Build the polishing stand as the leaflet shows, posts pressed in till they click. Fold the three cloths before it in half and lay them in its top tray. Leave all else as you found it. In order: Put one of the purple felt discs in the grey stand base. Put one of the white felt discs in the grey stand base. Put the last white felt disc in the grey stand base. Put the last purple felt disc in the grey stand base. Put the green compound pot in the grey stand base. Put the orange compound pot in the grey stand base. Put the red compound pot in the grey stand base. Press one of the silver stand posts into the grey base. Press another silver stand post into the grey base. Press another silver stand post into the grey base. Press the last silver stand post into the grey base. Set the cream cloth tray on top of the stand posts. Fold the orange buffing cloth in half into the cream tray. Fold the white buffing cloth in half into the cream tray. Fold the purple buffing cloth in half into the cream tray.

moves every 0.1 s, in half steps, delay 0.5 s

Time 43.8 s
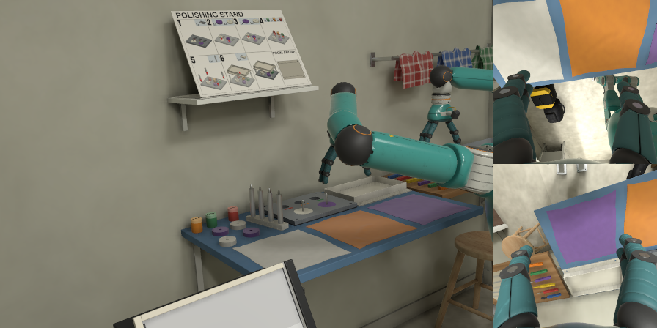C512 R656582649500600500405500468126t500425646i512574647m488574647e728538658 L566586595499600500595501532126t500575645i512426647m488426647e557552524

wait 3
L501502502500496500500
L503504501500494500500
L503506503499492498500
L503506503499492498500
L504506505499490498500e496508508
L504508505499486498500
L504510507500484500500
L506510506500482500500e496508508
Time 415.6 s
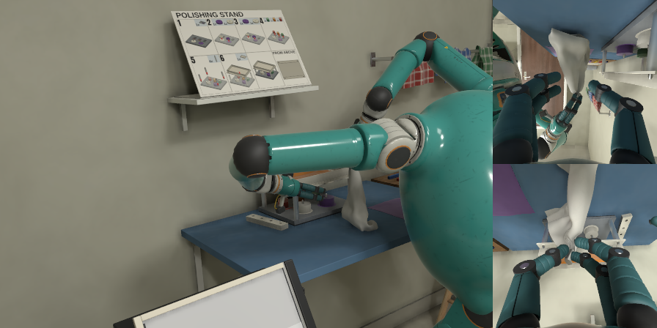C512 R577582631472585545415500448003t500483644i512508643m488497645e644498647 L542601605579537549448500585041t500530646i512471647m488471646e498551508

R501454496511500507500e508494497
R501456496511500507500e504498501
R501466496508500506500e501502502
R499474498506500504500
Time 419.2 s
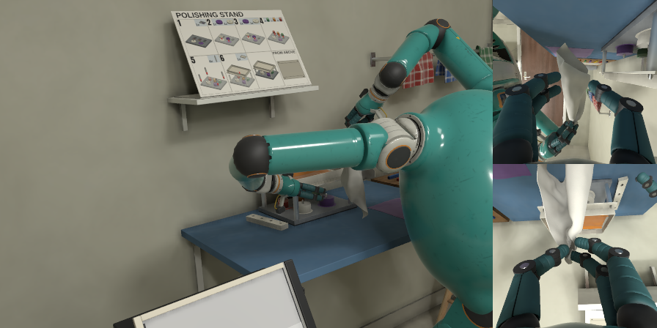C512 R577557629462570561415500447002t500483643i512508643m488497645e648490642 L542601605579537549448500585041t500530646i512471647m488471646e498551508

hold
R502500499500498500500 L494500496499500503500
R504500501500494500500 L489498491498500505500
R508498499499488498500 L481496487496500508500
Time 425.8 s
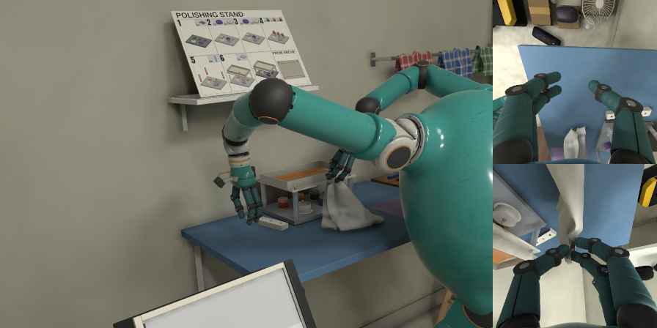C512 R558593613451587491518500402002t500483643i512508643m488497645e643522662 L490603567504600503448500585041t500530646i512471647m488472646e509520498

R466534486501498491500
R465532484502498493500
R466536486501498491500
R466536486503498490500
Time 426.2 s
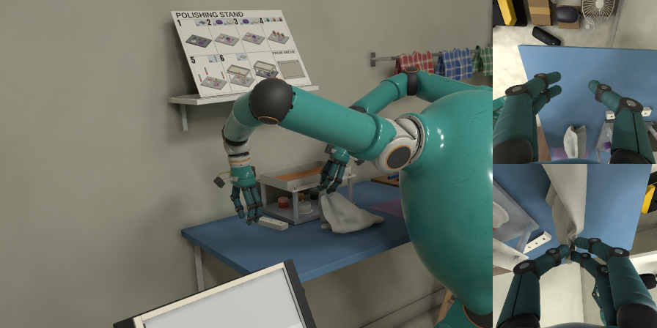C512 R550601610457590491520500402002t500483643i512508643m488497645e633527657 L490603567504600503448500585041t500530646i512471647m488472646e509520498

R466536486503498490500
R466536486503500490500
R466536486502500489500
R468536486502500489500
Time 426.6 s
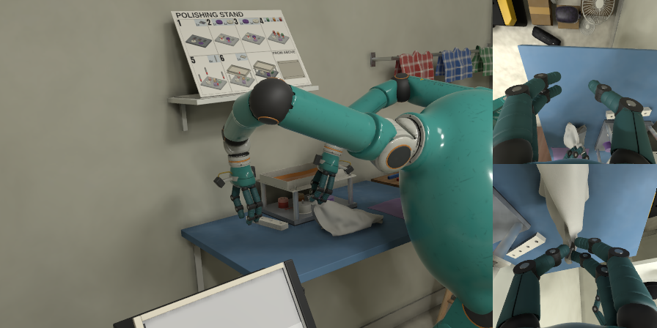C512 R543608607463593492522500402002t500483643i512508643m488497645e623531651 L490603566504600503448500585041t500530646i512471647m488472646e509520498

R468536486504500488500
R468536488504500488500
R470534487503500490500
R475528489502500493500
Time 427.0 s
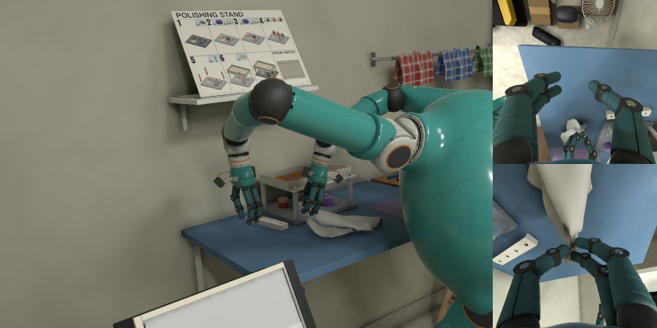C512 R535616605470595493523500403002t500483643i512508643m488497645e614538644 L490603566504600503448500585041t500530646i512471647m488472646e509520498

R480524492502500493500
R485516494502500495500
R490510495
R495504498502500499500
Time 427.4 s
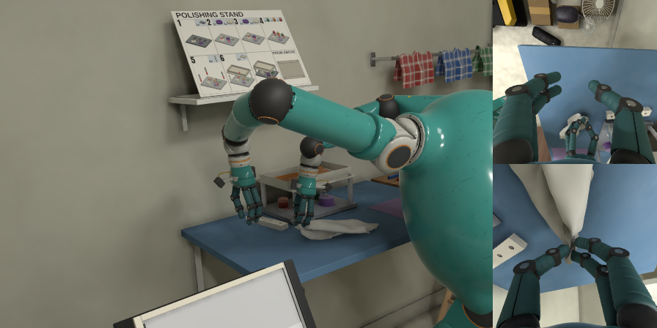C512 R529624602480598495523500403002t500483643i512508643m488497645e606546633 L490603566504600503448500585041t500530646i512471647m488472646e509520498

R500502500
hold
hold
hold
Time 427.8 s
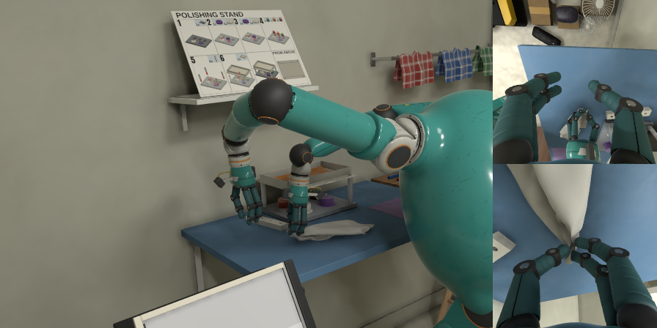C512 R524629600485599496523500403002t500483643i512508643m488497645e602552624 L490603567504600503448500585041t500530646i512471647m488472646e509520498

Rt500505498i500501500m500497498
Rt500498500i500509502m500511501
Rt500491502i500517503m500520502
Rt500488503i500519503m500525502
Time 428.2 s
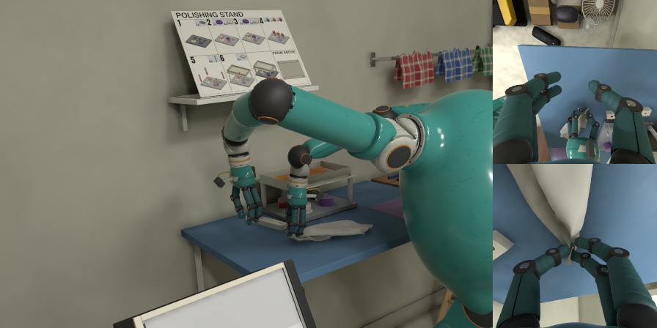C512 R524630600486599497523500403002t500483643i512508643m488497645e601553623 L490603566504600503448500585041t500530646i512471647m488472646e509520498

Rt500490502m500523502
hold
Rm500508500
Ri500501500
hold
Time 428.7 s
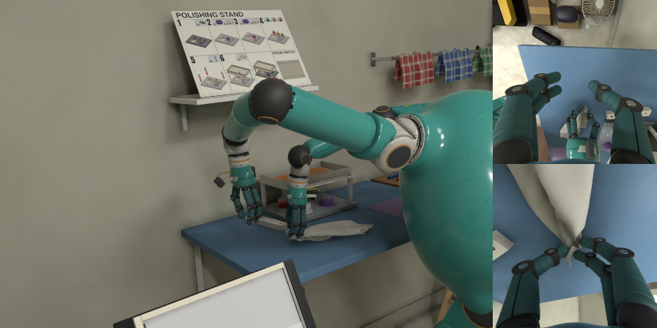C512 R524630600486599497523500403018t500479644i512518646m488509646e601553623 L490603566504600503448500585041t500530646i512471647m488472646e509520498

hold
hold
R500492500499500498500 L501500502
R500482500499498498500 L503500503499500503500
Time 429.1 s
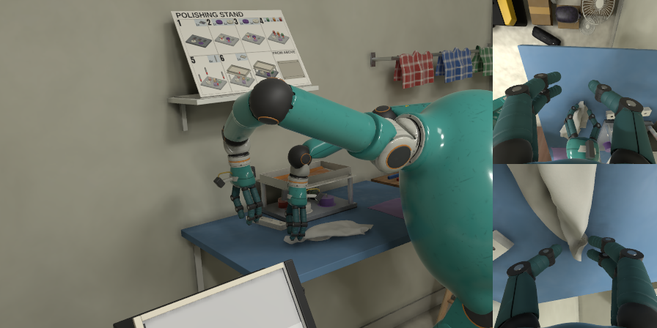C512 R524630600486599497523500403039t500471646i512528647m488527647e601553623 L490603566504600503448500585041t500530646i512471647m488472646e509520498

R501468502501496496500e499476496 L506500504497500503500
R506454504501494496500 L511500507497502503500
R515448512502490493500 L517502513498500505500
R526448521502486493500 L522502522498500505500
R540456531504482492500 L524504528
R548468535504480492500 L524506528
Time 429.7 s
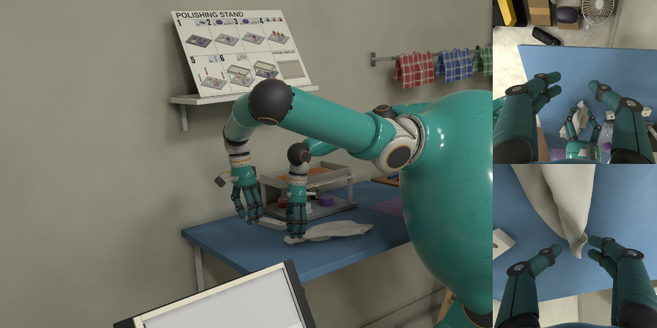C512 R524627600487599497524500403040t500471646i512528647m488528647e601552623 L490603567503600502448500585041t500530646i512471647m488472646e509521498

R551472538503480490500e528470545 L525506530
R551474538501480491500e529470543 L525506531
R551476540502480493500 L527506531
R553480539502482493500 L531504530e483536525
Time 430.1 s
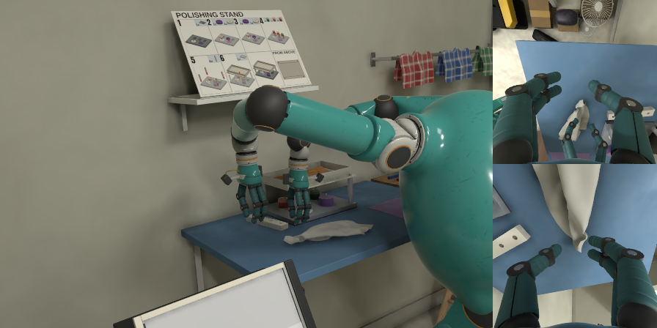C512 R528616603491600497532500405040t500471646i512528647m488528647e602545626 L494603570500600500448500585041t500530646i512471647m488472646e507524499

R555486538502488495500 L539506535e481542532
R557492538 L548506543e478554546
R555496536 L551504544e480558553
R551500533 L550504540e485548549
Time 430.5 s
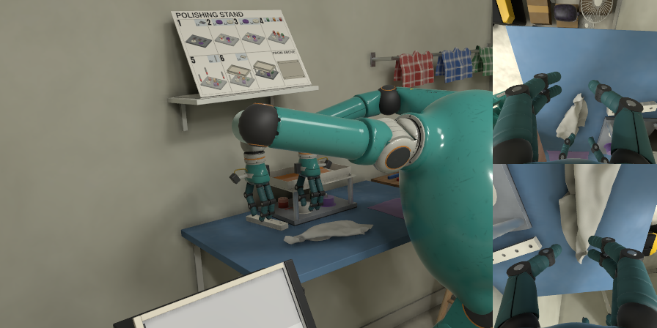C512 R540610611497600499546500411040t500471646i512528647m488528647e608538636 L499604577500600500448500585041t500530646i512471647m488472646e502533503

R543500528 L543504534500502500500e490536544
R535496522 L535500528
R529506516 L525506517497500499500
R515498512 L512500511
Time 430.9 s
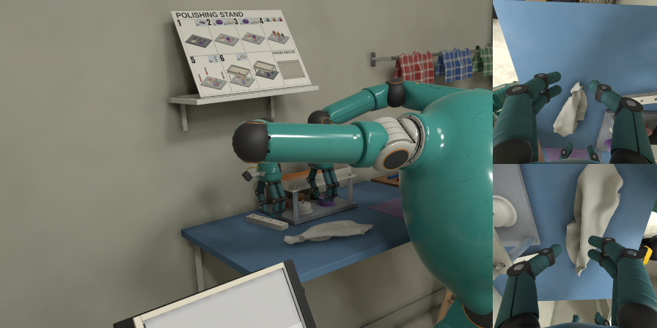C512 R552608619500600500552500415040t500471646i512528647m488528647e617534646 L508605585500600500448500585041t500530646i512471647m488472646e498543510

R506500504 L506502504
hold
L500500500
hold
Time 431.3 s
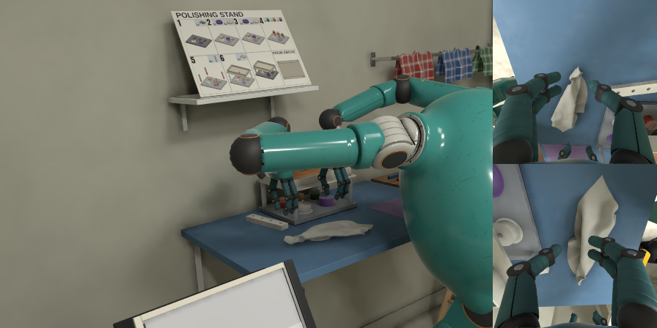C512 R561608625500600500552500415040t500471646i512528647m488528647e626532654 L517606592500600500448500585041t500530646i512471647m488472646e495551520

hold
L501506502
L503512503
L504522505
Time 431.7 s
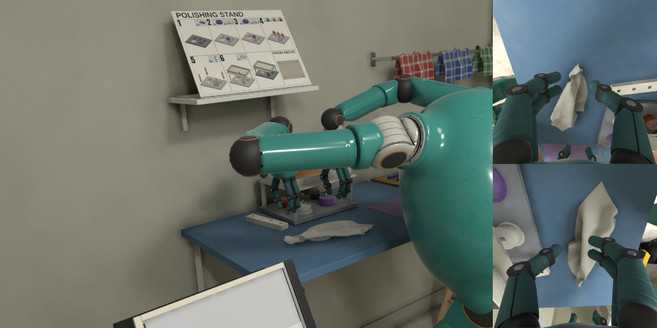C512 R562608626500600500552500415040t500471646i512528647m488528647e628532655 L518606592500600500448500585041t500530646i512471647m488472646e495553522

L506530506m500499500
L507538508
L508540510
L505536509
L504530507
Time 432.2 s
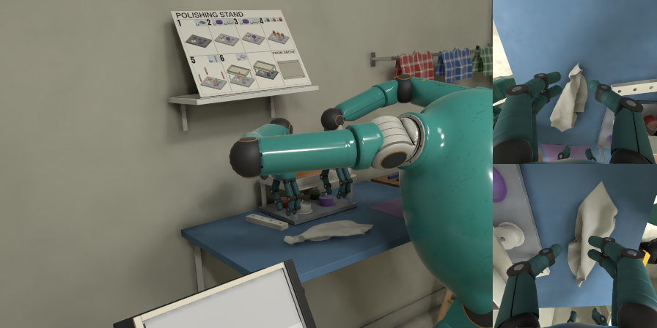C512 R562608626500600500552500415040t500471646i512528647m488528647e628532655 L518608593500600500448500585041t500530646i512471647m488472646e495554522

L504520505
L503512503
hold
hold
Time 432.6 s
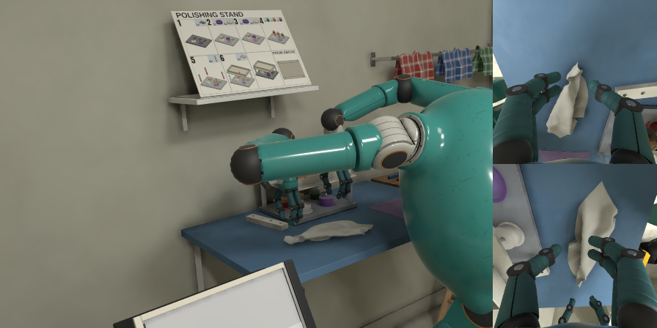C512 R562608626500600500552500415040t500471646i512528647m488528647e628532655 L519616595500600500448500585041t500530646i512471647m488471646e495559525

hold
L500504500t500501500i500499500
L502508499m500499500
L502514499
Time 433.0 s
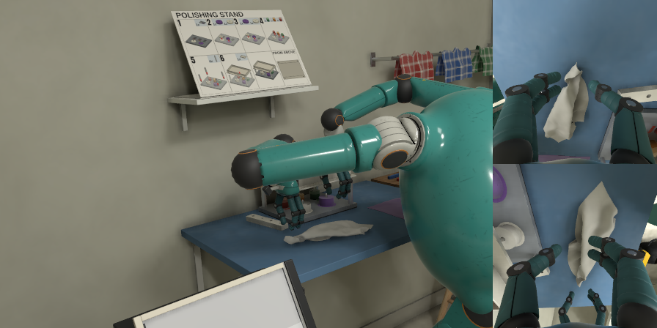C512 R562608626500600500552500415040t500471646i512528647m488528647e628532655 L520620596500600500448500585041t500530646i512471647m488471646e495562526

L504520501t500502500i500499500
L504526501i500499500m500499500
L504528501502498499500
L504528501
L503528501
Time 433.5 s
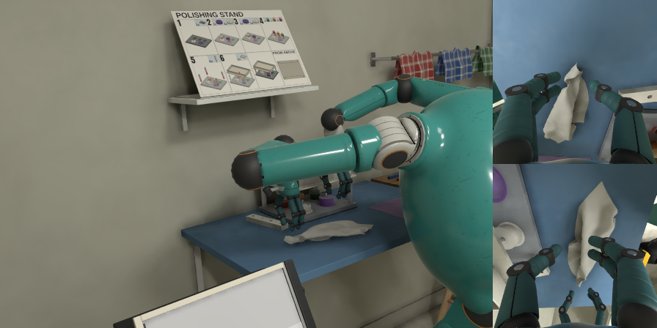C512 R562608626500600500552500415040t500471646i512528647m488528647e628532655 L520621596500600500448500585042t500530646i512471647m488471646e495562526

L502524499
L500518500
L500512500
L500508500
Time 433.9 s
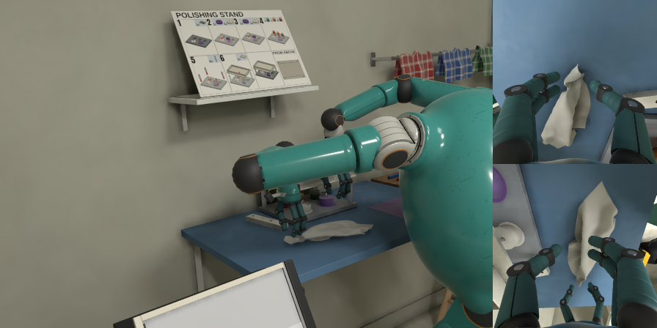C512 R562608626500600500552500415040t500471646i512528647m488528647e628532655 L521626596500600500447500585045t500532646i512470647m488470647e496565526

hold
hold
hold
L500502500
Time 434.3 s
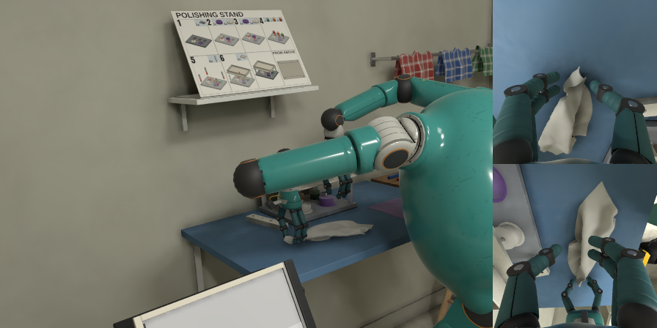C512 R562608626500600500552500415040t500471646i512528647m488528647e628532655 L521631596500600501447500585045t500532646i512470647m488470647e496568526

hold
L500504500
hold
L500502500t500494500i500505500m500505500
hold
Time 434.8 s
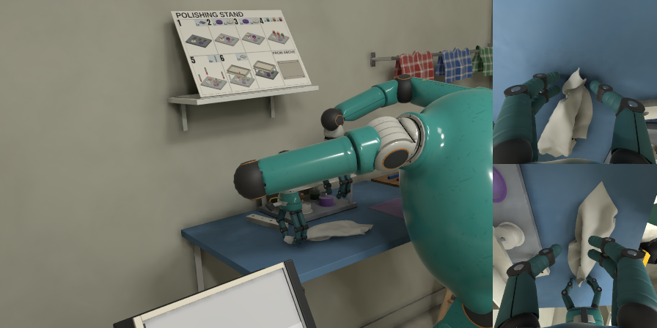C512 R562608626500600500552500415040t500471646i512528647m488528647e628532655 L521632596500600501447500585045t500532646i512470647m488470647e496568526

Lt500494500i500505500m500505500
Lt500494500i500505500m500505500
Lt500494500i500505500m500505500
Lt500494500i500505500m500505500
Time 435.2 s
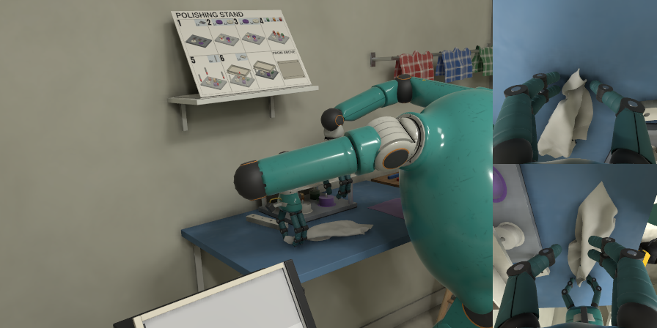C512 R562608626500600500552500415040t500471646i512528647m488528647e628532655 L521633596500600501447500585045t500532646i512470647m488470647e496569526

L500502500t500494500i500505500m500505500
Lt500494500i500505500m500505500
L500504500t500494500i500505500m500505500
L502504499t500494500i500505500m500505500
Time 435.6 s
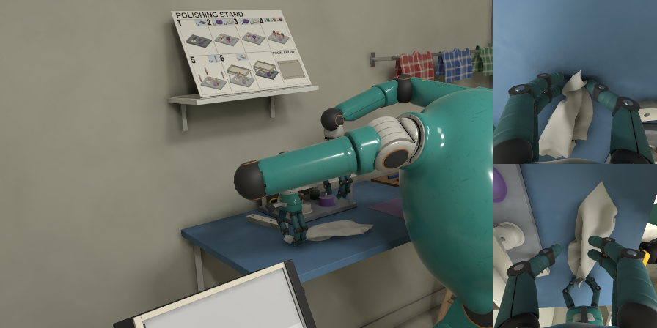C512 R562608626500600500552500415040t500471646i512528647m488528647e628532655 L521633596500600501447500585029t500523646i512477647m488477646e496569526

Lt500494499i500505500m500505500
Lt500493499i500505500m500505500
Lt500493499i500505500m500505500
Li500505500m500505500
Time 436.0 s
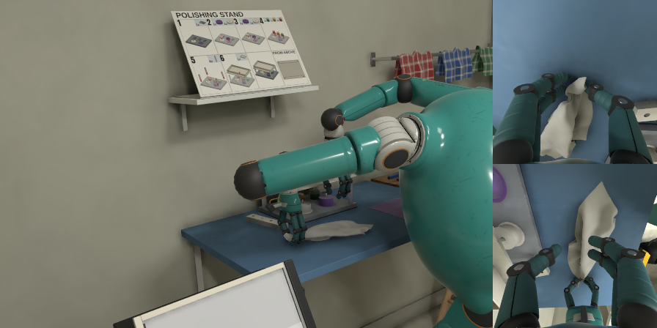C512 R562608626500600500552500415040t500471646i512528647m488528647e628532655 L521633596500600501447500585018t500517646i512482647m488482647e497569526

Lt500495500i500505500m500505500
Lt500495500i500505500m500506500
Lt500494500i500506500m500506500
Lt500493499i500506500m500507499
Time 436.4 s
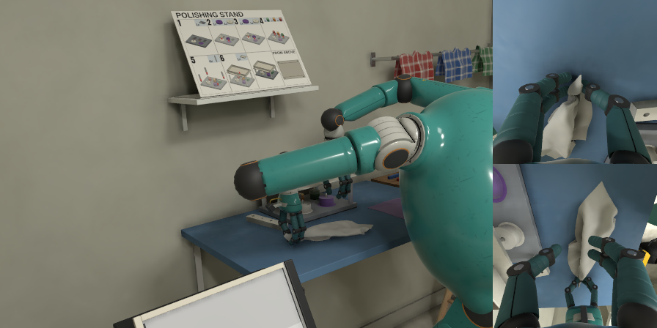C512 R562608626500600500552500415040t500471646i512528647m488528647e628532655 L521633596500600501447499585006t500511646i512488647m488488647e497569526

L501504497t500494499i500507499m500508499
R500500500 Lt500495498i500504498m500504498
L501504497t500489496i500507497m500508497
Lt500485493i500511495m500511495
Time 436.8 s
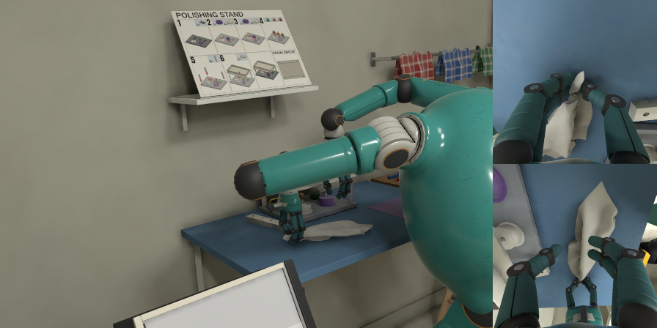C512 R562608626500600500552500415040t500471646i512528647m488528647e628532655 L521633596500600501447499585001t500509647i512492647m488491648e497569526

Lt500482491i500513494m500513494
hold
Lt500483492
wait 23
L497500497
R497502497 L494496494498500501500
R492502494 L488490489
R487502494500498500500 L483484487
R483504489 L476484481
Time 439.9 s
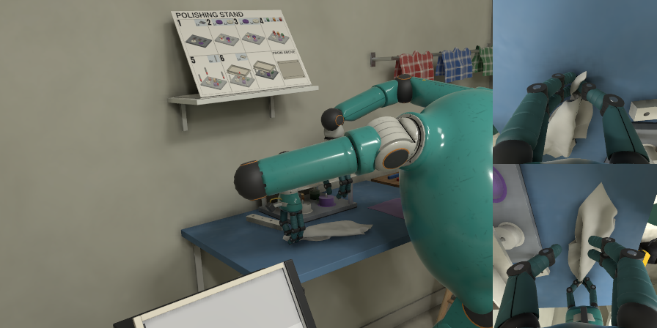C512 R562608626500600500552500415040t500471646i512528647m488528647e628532655 L522633596500600501447499585000t500508647i512494648m488493647e496569526

R478506486 L473486475498502501500
R476506485 L471488472
R479506488 L469492472500500500500
R483506487 L469494472
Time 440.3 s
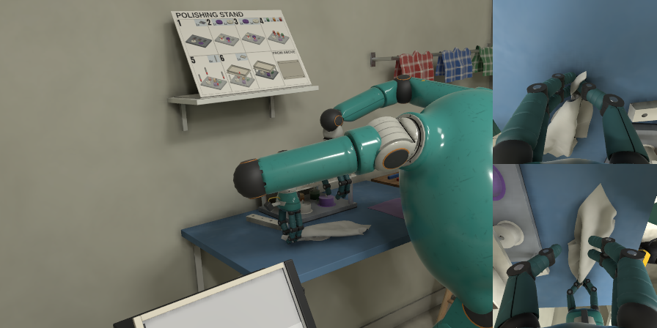C512 R561608625500600500552500415040t500471646i512528647m488528647e627532654 L520631595500600500447500585000t500508647i512494648m488493648e496567525

R483506489 L469494472
R481506487 L469496472
R479504488e481498481 L471498470
R480504486 L471496472
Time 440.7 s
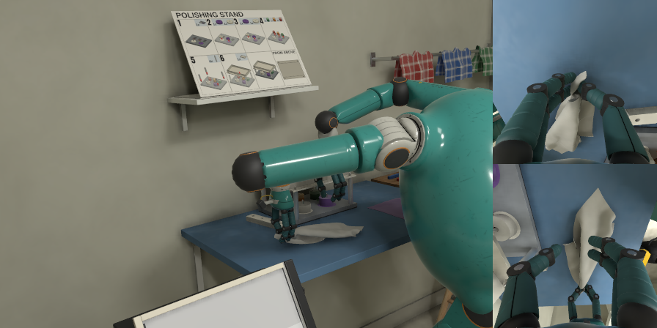C512 R556609622500600500553500415040t500471646i512528647m488528647e623534652 L514628589500600499448500585000t500508647i512494648m488493648e496562519

R481506487 L471496472
R478506486 L469496472
R479506488 L469498472
R478506486 L469496472
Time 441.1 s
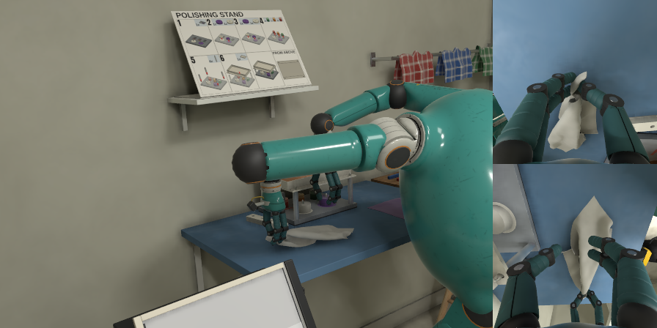C512 R552610620500600500553500415040t500471646i512528647m488528647e619536649 L508627583500600500448500585000t500508647i512494648m488493648e497555512

R481506487 L472496474
R483504489 L477498476
R487504492 L482498483
R492502494 L488498489
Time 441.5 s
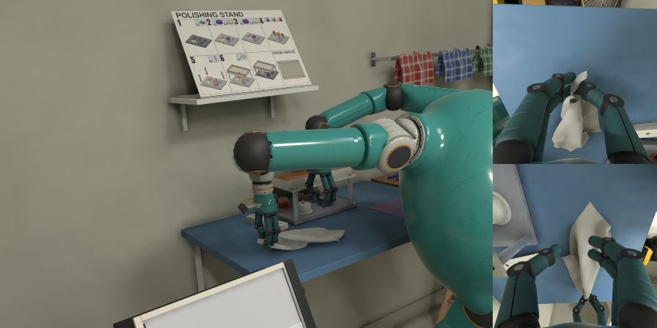C512 R547611617500600500553500415040t500471646i512528647m488528647e614537643 L500626577500600499448500585000t500508647i512494648m488493648e499546506

R495502498 L493498492
hold
hold
hold
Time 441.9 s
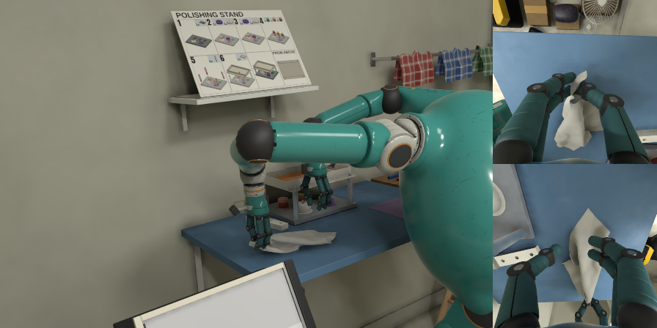C512 R544612614500600500553500415040t500471646i512528647m488528647e612538641 L496626572500600499448500586000t500508647i512494648m488493648e500542503

hold
hold
hold
hold
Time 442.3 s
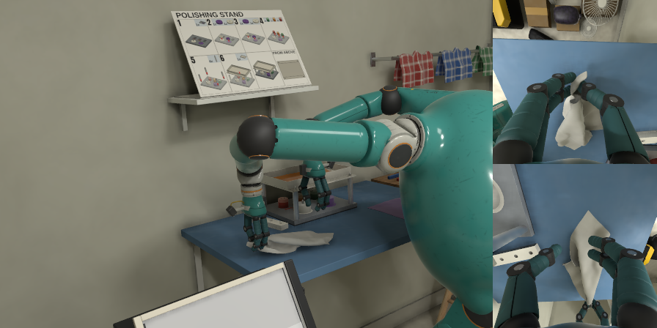C512 R543613614500600500553500415040t500471646i512528647m488528647e611539639 L495625571500600499448500585000t500508647i512494648m488493648e501539502

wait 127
L500502500
R501502497500502500500 L503506497
R503504497500506500500 L508512491502498499500
R505506496500508500500 L513516489
R507508496500512500500 L513518489
R507508496500514500500 L509514490t500489494i500508495m500508496
R505508496500514500500 Lt500495497i500503498m500504498
R503506497500514500500 Lt500508499i500491499m500492499
R505506496500516500500t500499500m500501500 L502500499t500502499i500498499m500499499
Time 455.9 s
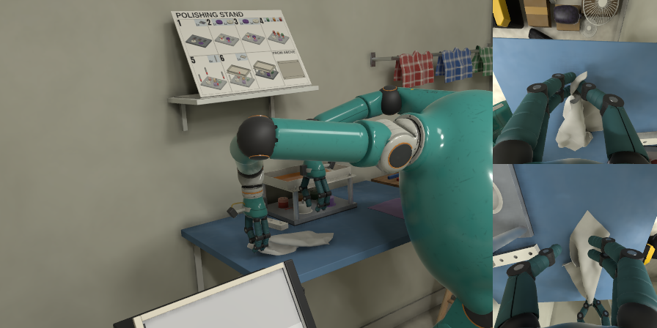C512 R543613614500600500551500414040t500471646i512528647m488528647e611539639 L495627570500600500448500585000t500508647i512494648m488493648e501539502

R507506496500516500500 Lt500510499i500489499m500490499
R507506496500514500500e499490498 Lt500503500i500497500m500497500
R505506496500514500500e499492498 Lt500511500i500489500m500489500
R504506494500516500500 L500498500t500504500i500496500m500496500
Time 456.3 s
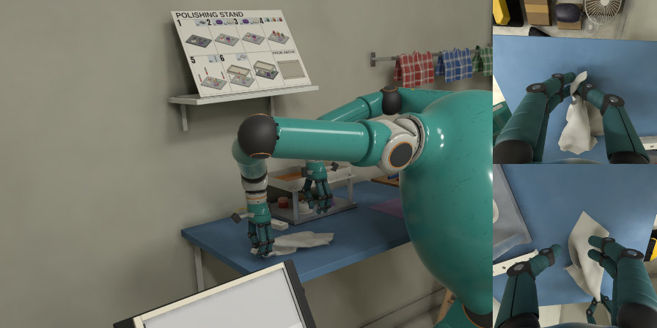C512 R545615613500600500543500410040t500471646i512528647m488528647e611539640 L497630568500600500448500585000t500508646i512493647m488492647e501539501

R505506496500516500500 L500496500t500510500i500490500m500489500
R505506496500514500500i500501500 L501490502
R507510496500516500500 L504470505500504500500i500494500m500494500
R508514493500518500500 L504450507500510500500
